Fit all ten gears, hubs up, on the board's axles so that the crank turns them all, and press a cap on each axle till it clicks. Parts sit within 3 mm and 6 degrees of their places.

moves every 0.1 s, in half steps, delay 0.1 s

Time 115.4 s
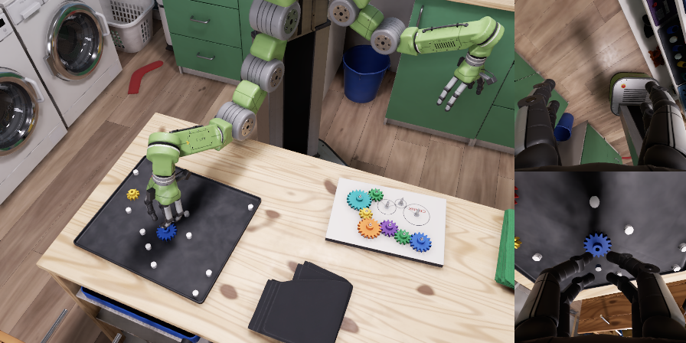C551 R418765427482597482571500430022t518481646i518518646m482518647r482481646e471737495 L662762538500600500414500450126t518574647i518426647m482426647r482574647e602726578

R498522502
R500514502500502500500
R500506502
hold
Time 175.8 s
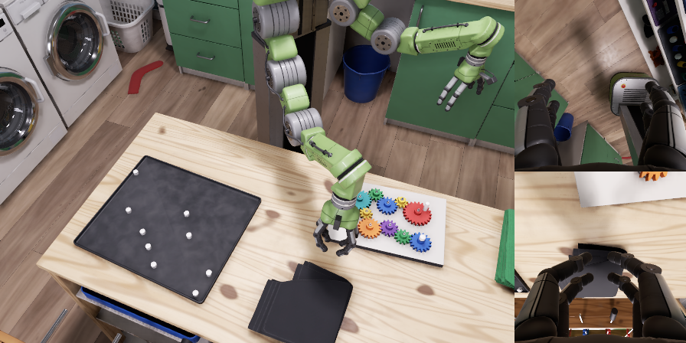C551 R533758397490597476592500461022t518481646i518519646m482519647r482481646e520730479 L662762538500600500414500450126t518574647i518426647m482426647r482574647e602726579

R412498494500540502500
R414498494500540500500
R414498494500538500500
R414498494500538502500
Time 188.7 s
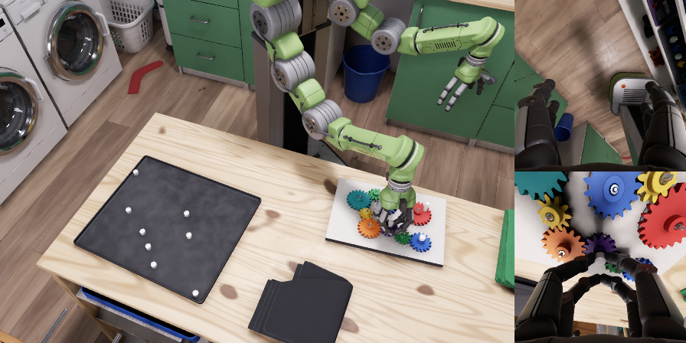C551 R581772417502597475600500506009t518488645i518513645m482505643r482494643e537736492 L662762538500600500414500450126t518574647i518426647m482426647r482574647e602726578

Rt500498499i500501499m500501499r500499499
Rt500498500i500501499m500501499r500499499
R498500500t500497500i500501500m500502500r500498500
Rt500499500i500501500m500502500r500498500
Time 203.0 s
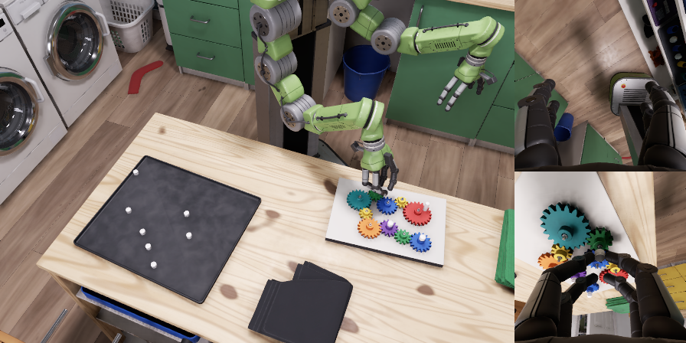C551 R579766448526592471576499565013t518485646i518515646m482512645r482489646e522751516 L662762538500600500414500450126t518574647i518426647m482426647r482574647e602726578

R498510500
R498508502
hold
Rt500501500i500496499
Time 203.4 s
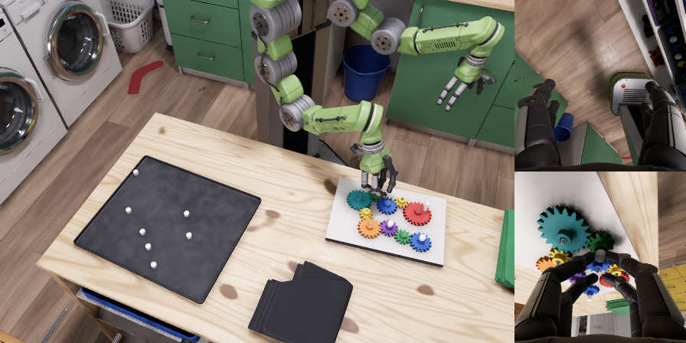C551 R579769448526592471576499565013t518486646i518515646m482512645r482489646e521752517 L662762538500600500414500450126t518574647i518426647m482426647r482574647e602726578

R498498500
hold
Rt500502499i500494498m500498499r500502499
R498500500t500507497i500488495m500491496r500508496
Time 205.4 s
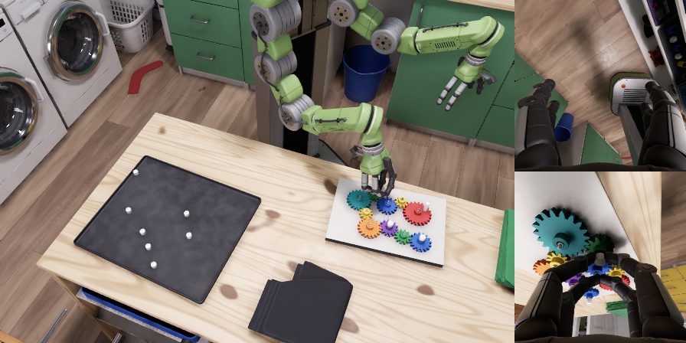C551 R579771448525592470576500565008t519488645i518512644m482505642r482495643e520753517 L662762538500600500414500450126t518574647i518426647m482426647r482574647e602726578

R496510499t500524486i500465479m500473482r500527482
R496500499t500517491i500474487m500480489r500520489
Rt500506498i500490497m500493497r500507497
R496500501t500499500i500499500m500499500r500500499
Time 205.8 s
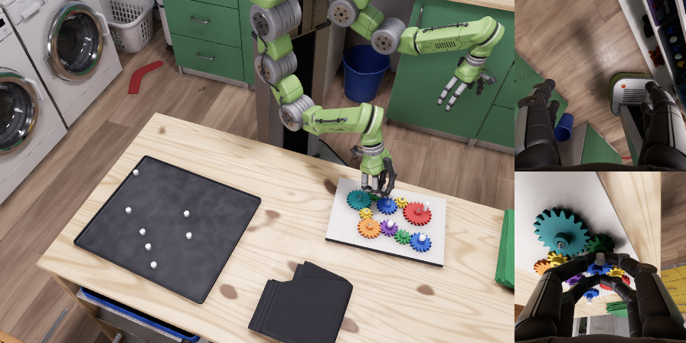C551 R579771448525592470576500565009t519488645i518513645m482505643r482495643e521753517 L662762538500600500414500450126t518574647i518426647m482426647r482574647e602726578

Rt500499500i500500499m500501500r500499500
Rt500498499i500500499m500501499r500499499
Rt500498500i500501500m500502500r500499500
Rt500497500i500501500m500502500r500499500
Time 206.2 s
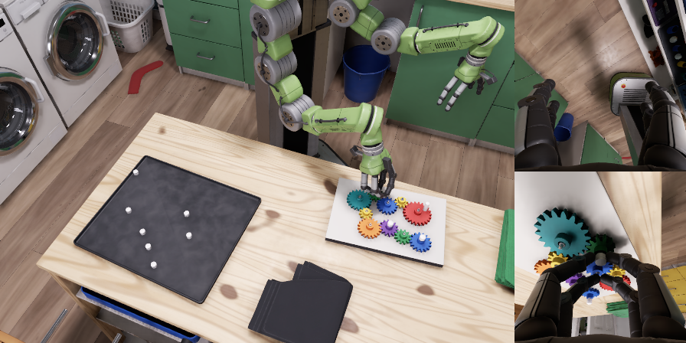C551 R579771448525592470576500565014t519486645i518515645m482507643r482492643e521753517 L662762538500600500414500450126t518574647i518426647m482426647r482574647e602726578

Rt500499500r500499500
hold
R498490500
R498482500t500501500i500499499
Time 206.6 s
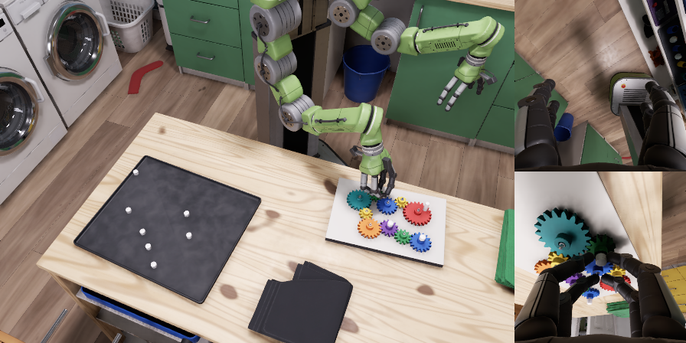C551 R579771448525592470576500565016t519484645i518516645m482509643r482491643e520753517 L662762538500600500414500450126t518574647i518426647m482426647r482574647e602726578

R500478500
R500480500t500499501i500503501m500506503r500494503
R498484502t500499501i500500501m500503502r500497502
R498486502t500505498i500491498m500493498r500506498
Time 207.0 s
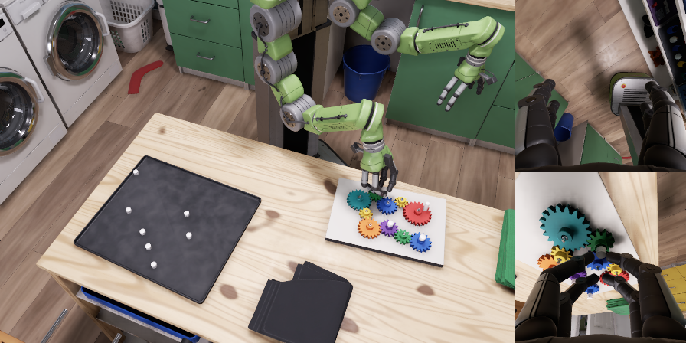C551 R579767448525592470576500565017t519484646i518517645m482511645r482488645e521751516 L662762538500600500414500450126t518574647i518426647m482426647r482574647e602726578

R498490502t500511496i500482494m500484493r500516493
Rt500502502i500500502m500500502r500500502
R498502500t500498503i500502503m500502503r500498503
R498506500t500499503i500502504m500501503r500499503
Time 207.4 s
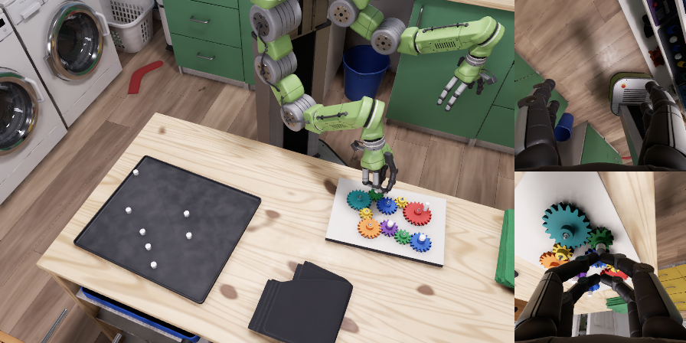C551 R579766448525592470576500565003t519490645i518509645m482508645r482492645e522751516 L662762538500600500414500450126t518574647i518426647m482426647r482574647e602726578

R498510500t500504500i500498501m500497501r500503501
R498512502t500505500i500496500m500496500r500504500
R498514500t500505500i500500499r500504500
R498518500t500504498i500492497m500493497r500506497
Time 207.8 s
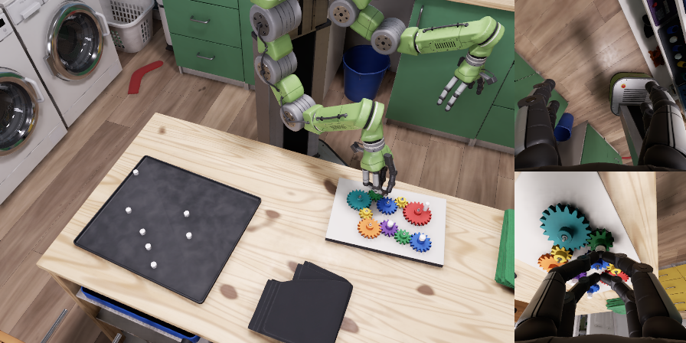C551 R579767448525592470576500565003t519492647i518510647m482507647r482493647e522751516 L662762538500600500414500450126t518574647i518426647m482426647r482574647e602726578

Rt500505497i500490496m500491496r500509496
Rt500504498r500508496
Rt500504498
hold
R496512501t500503499i500493498m500494497r500506497
R496500501t500501500i500498499m500498499r500502499
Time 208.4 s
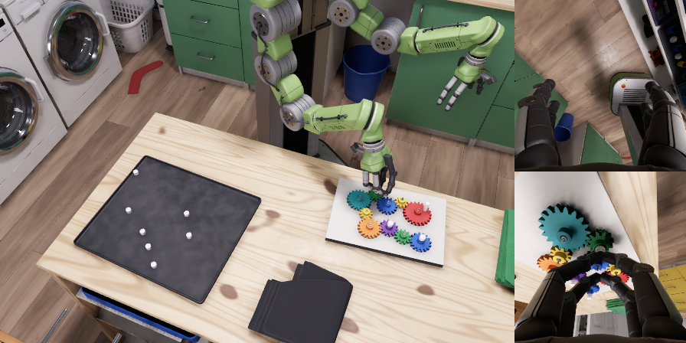C551 R579768448525592470576500565002t518492646i518510646m482506647r482494646e521752516 L662762538500600500414500450126t518574647i518426647m482426647r482574647e602726578

R496486501t500499500i500501500m500501500r500499500
R496472501t500499500m500501500r500499500
R490464500500502498500t500498500i500502500m500502500r500498500
R464462500500510500500t500493500i500507500m500508500r500492500
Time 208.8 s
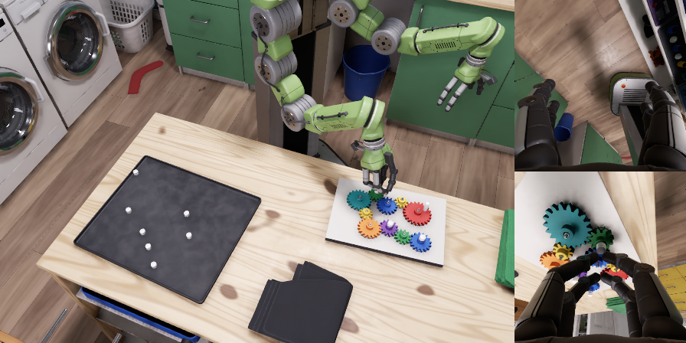C551 R578764448525592470576500565004t518491646i518511646m482507647r482492647e522751515 L662762538500600500414500450126t518574647i518426647m482426647r482574647e602726578

R433464499502518502500t500491501i500510501m500511500r500489500
R408474497502524502500i500507501
R394486495502528502500t500496500i500502500
R387496492502532502500e460494527
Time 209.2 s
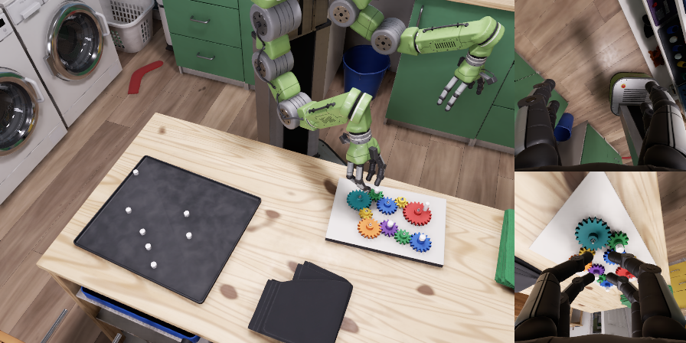C551 R564758447521593468584500554021t518482647i518520647m482517647r482482647e519749516 L662762538500600500414500450126t518574647i518426647m482426647r482574647e602726578

R387498490502532502500m500501500
R387500490503532504500
R387502488505532503500
R388500484505532503500
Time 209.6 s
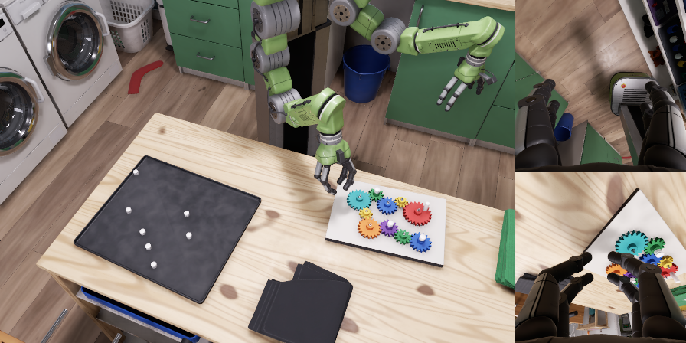C551 R541758445513593466594500534022t518481646i518519646m482519647r482481647e511748521 L662762538500600500414500450126t518574647i518426647m482426647r482574647e602726578

R388500482502532502500
R386500484502532502500
R386500486502532502500
R387500490503530504500
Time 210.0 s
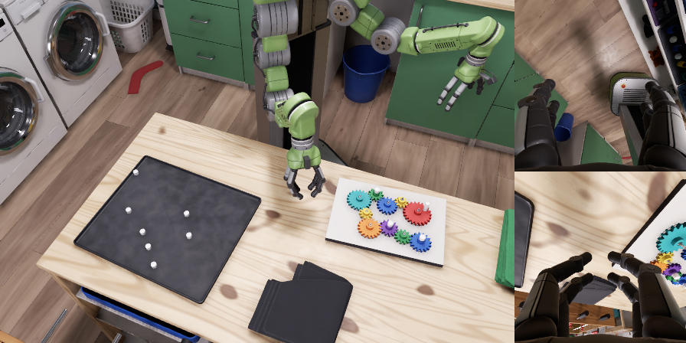C551 R518758442505594467599499513022t518481646i518519646m482519647r482481647e506747522 L662762538500600500414500450126t518574647i518426647m482426647r482574647e602726578

R386500495503530504500
R385500501504530501500
R386498507504530501500
R386500511502532502500
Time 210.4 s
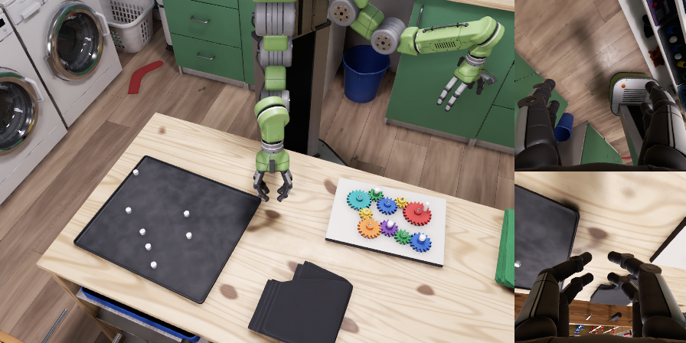C551 R495758441498595469600499492022t518481646i518519646m482519647r482481647e503746521 L662762538500600500414500450126t518574647i518426647m482426647r482574647e602726578

R387500513502532502500
R386500511502532502500
R386498509502532502500
R386498507502532502500
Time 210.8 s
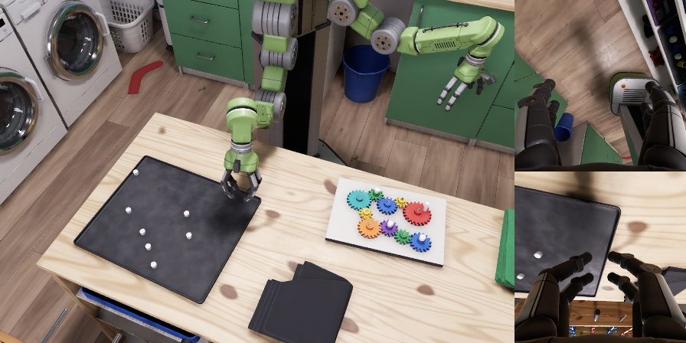C551 R471758443492596472595499470022t518481646i518519646m482519647r482481647e498745519 L662762538500600500414500450126t518574647i518426647m482426647r482574647e602726578

R388498506504532499500
R387502504504532499500
R389510502502530500500
R397524501502528502500
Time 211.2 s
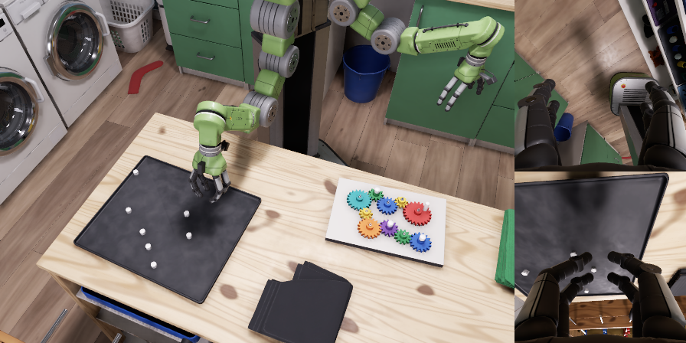C551 R448759444487596477586499450022t518481646i518519646m482519647r482481647e490743513 L662762538500600500414500450126t518574647i518426647m482426647r482574647e602726578

R411536500502524502500
R438546502500518502500
R462548502498512502500
R484538503
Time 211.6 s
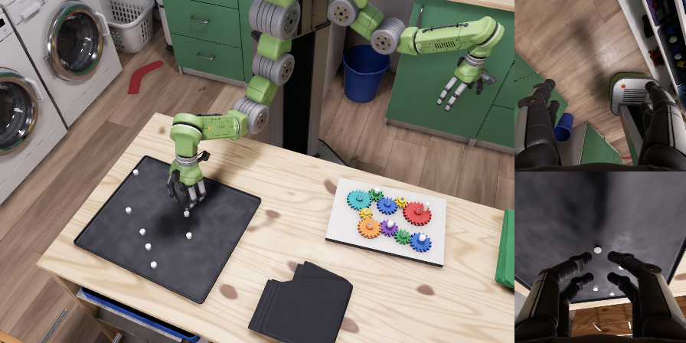C551 R432767444484597480578500437022t518481646i518519646m482519647r482481647e482745509 L662762538500600500414500450126t518574647i518426647m482426647r482574647e602726578

R494524501
R500512502500500500500
hold
hold
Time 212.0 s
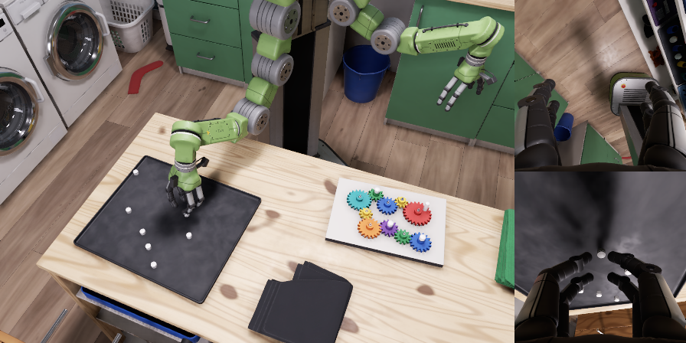C551 R430772444484597481577500436022t518481646i518519646m482519647r482481647e482747510 L662762538500600500414500450126t518574647i518426647m482426647r482574647e602726578

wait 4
R503498504
hold
hold
hold
R490512489
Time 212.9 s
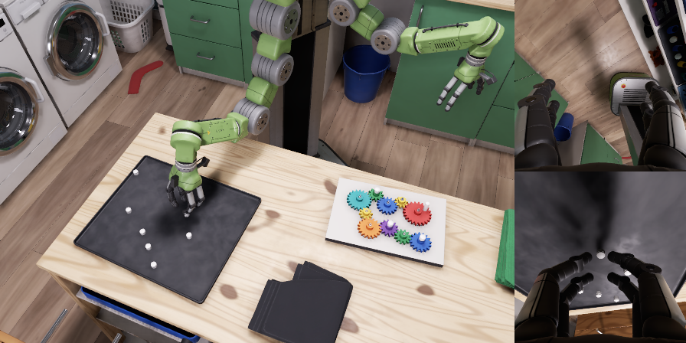C551 R431772444483597480577500436022t518481646i518519646m482519647r482481647e483747510 L662762538500600500414500450126t518574647i518426647m482426647r482574647e602726578

R482526479
R485532480
R492528489t500502500i500498500m500497500r500503500
R497522496t500504500i500496500m500494500r500505500
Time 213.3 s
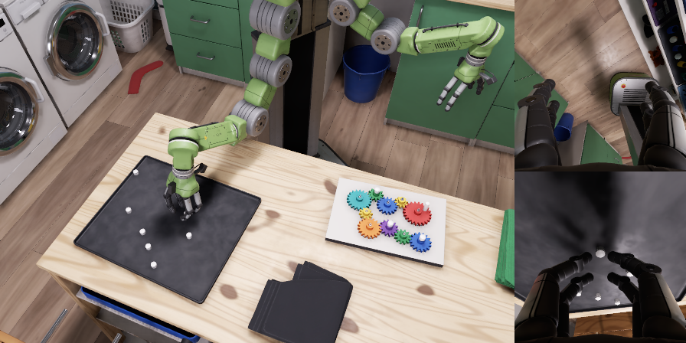C551 R428777440484597481577500436022t518481646i518519646m482519647r482481647e481747508 L662762538500600500414500450126t518574647i518426647m482426647r482574647e602726578

R500516502t500504500i500496500r500505500
R501508504t500502500i500498500m500499500r500501500
Rt500502499i500497499m500496498r500504498
Ri500497499
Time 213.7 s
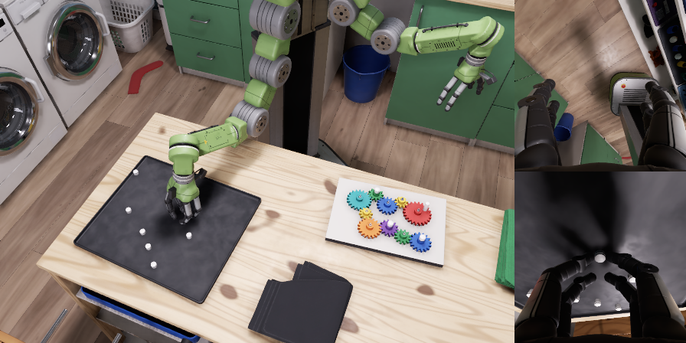C551 R428780440484597480577500436015t518485646i518516646m482514647r482486647e482748509 L662762538500600500414500450126t518574647i518426647m482426647r482574647e602726578

Rr500503499
hold
Rm500499500
R500496502
R500494502
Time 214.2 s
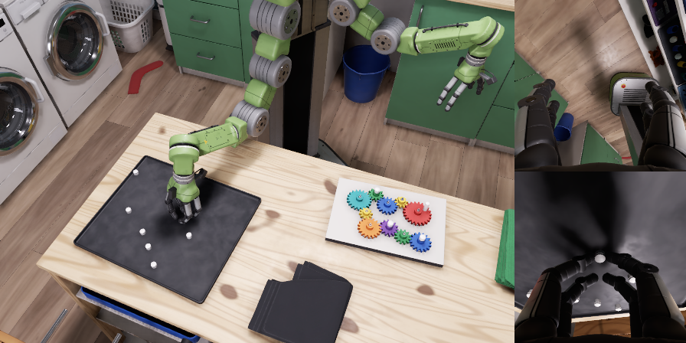C551 R428780440484597480577500436014t518485646i518515646m482510645r482489645e482748509 L662762538500600500414500450126t518574647i518426647m482426647r482574647e602726578

R498488502
R498480502
R500466502
R504452501
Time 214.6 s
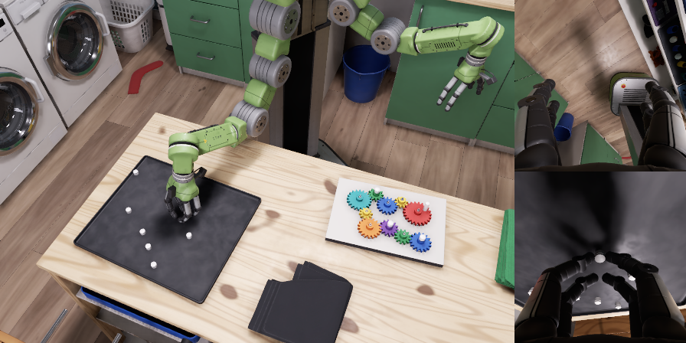C551 R428778440484597480577500436013t518485646i518515646m482510645r482489645e481748508 L662762538500600500414500450126t518574647i518426647m482426647r482574647e602726578

R512438500500498500500
R522428496500496500500
R541432493500494500500
R559444490500490500500
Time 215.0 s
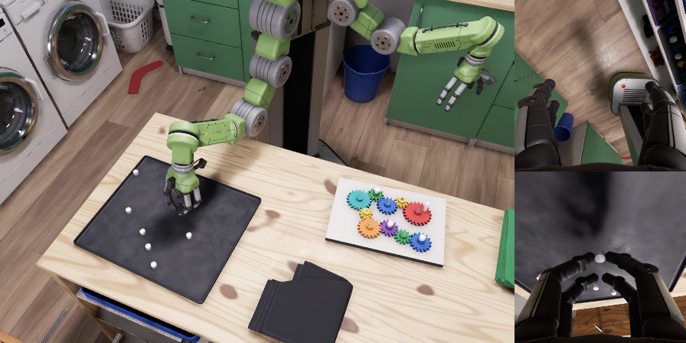C551 R430767439483597480578500437013t518485646i518515646m482510645r482489645e480744506 L662762538500600500414500450126t518574647i518426647m482426647r482574647e602726578

R573462488500488500500
R579476487500488498500
R583490486502488498500
R583496486502488500500
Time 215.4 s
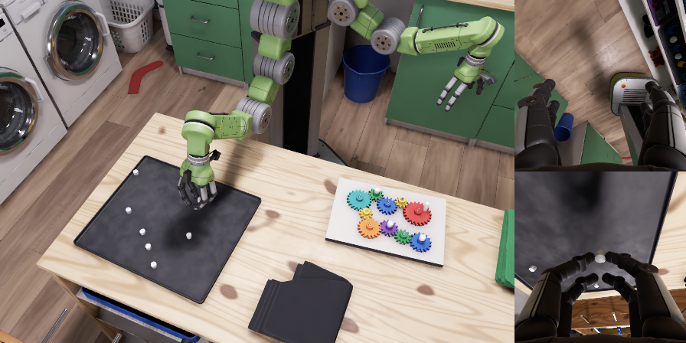C551 R444758437485596478582500443013t518485646i518515646m482510645r482489645e485741505 L662762538500600500414500450126t518574647i518426647m482426647r482574647e602726578

R583498486500486500500
R583498486500486498500
R583500486500486498500
R583500486500488498500
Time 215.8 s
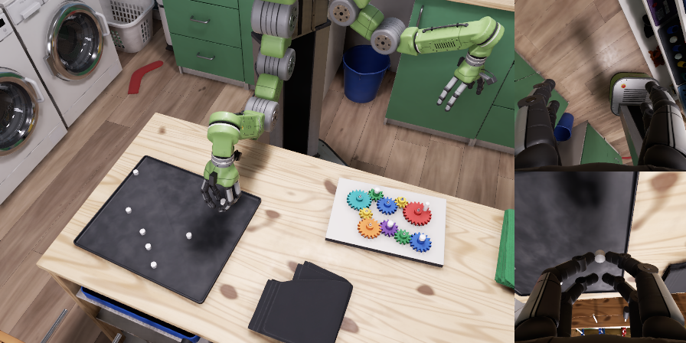C551 R461758433487597478587501451013t518485646i518515646m482510645r482489645e492742506 L662762538500600500414500450126t518574647i518426647m482426647r482574647e602726578

R583500486500488498500
R583498484500488500500
R581498485500486500500
R583498486500486498500
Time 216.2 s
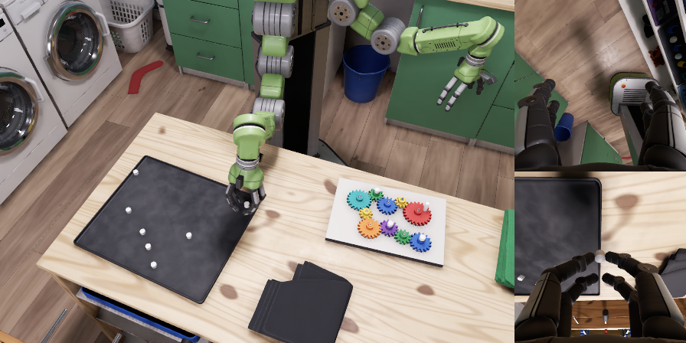C551 R479758430489597477591501459013t518485646i518515646m482510645r482489645e498742506 L662762538500600500414500450126t518574647i518426647m482426647r482574647e602726578

R583498486500486498500
R583498486500488498500
R583498486500488498500
R583500486500486498500
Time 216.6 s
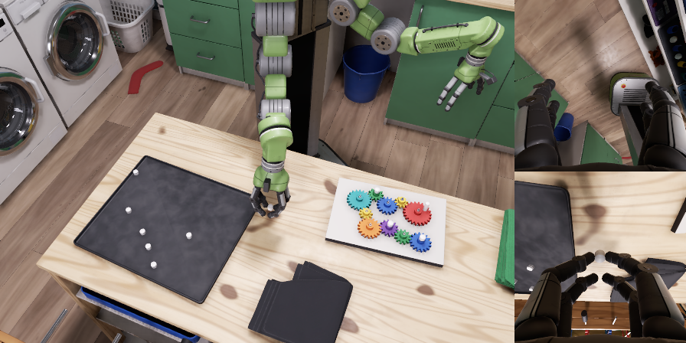C551 R496758426491597476595501467013t518485646i518515646m482510645r482489645e503742504 L662762538500600500414500450126t518574647i518426647m482426647r482574647e602726578

R581500487500486500500
R581498487500488500500
R583498486500488498500
R583498486498486498500
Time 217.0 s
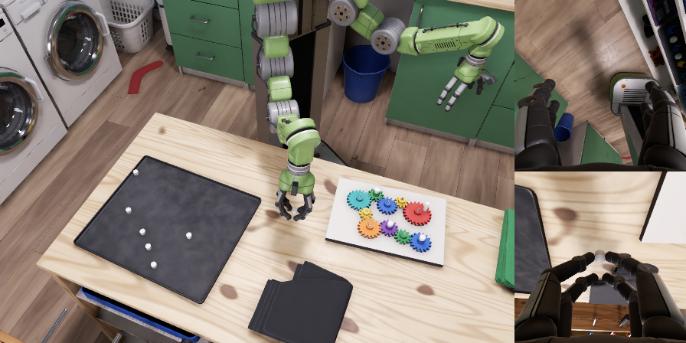C551 R513758423493597476597501476013t518485646i518515646m482510645r482489645e509741501 L662762538500600500414500450126t518574647i518426647m482426647r482574647e602726578

R581498487498486498500
R581498487500486498500
R583498486500488498500
R583498486500488500500
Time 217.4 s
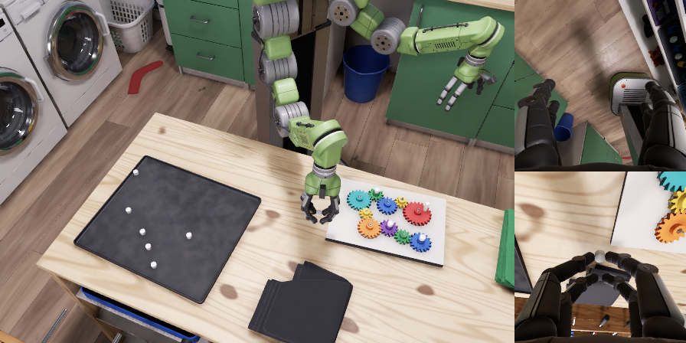C551 R531758420496597475599500485013t518485646i518515646m482510645r482489645e515740497 L662762538500600500414500450126t518574647i518426647m482426647r482574647e602726578

R583498488500486500500
R581496489500486498500
R581496487498486498500
R581498487498488498500
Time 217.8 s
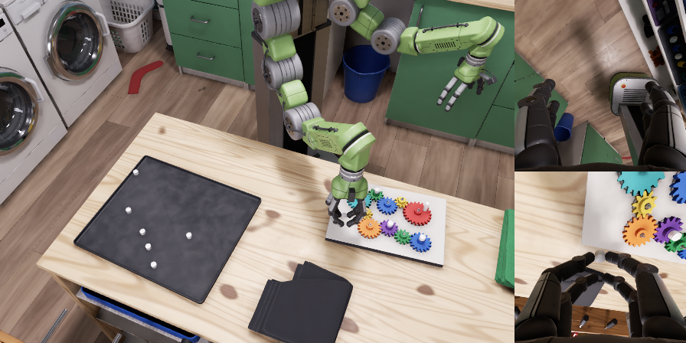C551 R548758417498597475600501495013t518485646i518515646m482510645r482489645e523738493 L662762538500600500414500450126t518574647i518426647m482426647r482574647e602726578

R581498489500488498500
R583498488500486498500
R581500487498486498500
R581502487498488498500
